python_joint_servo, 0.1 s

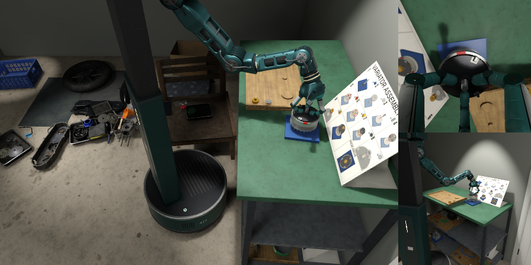R joints 44 36 74 -21 -76 -149, 447 -405 106, 0 0 -100, -24 97 0, 31, tips 0 -24 136, 20 12 136, -20 12 136. Torso joints 763. Base. Camera -291 -1075 964, 25 65 -72, 91 -42 -6
arm.servo_j([0.765, 0.626, 1.289, -0.362, -1.320, -2.594])
arm.gripper.move(0.031)
arm.move_thumb(0.000, -0.024, 0.136)
arm.move_index(0.020, 0.012, 0.136)
arm.move_middle(-0.020, 0.012, 0.136)
torso.move(0.763)
base.move(0.000, 0.000, 0.000)

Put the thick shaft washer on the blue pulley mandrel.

arm.gripper.move(0.034)
arm.move_thumb(0.000, -0.025, 0.137)
arm.move_index(0.022, 0.013, 0.137)
arm.move_middle(-0.022, 0.012, 0.137)
base.move(0.000, 0.000, -0.001)
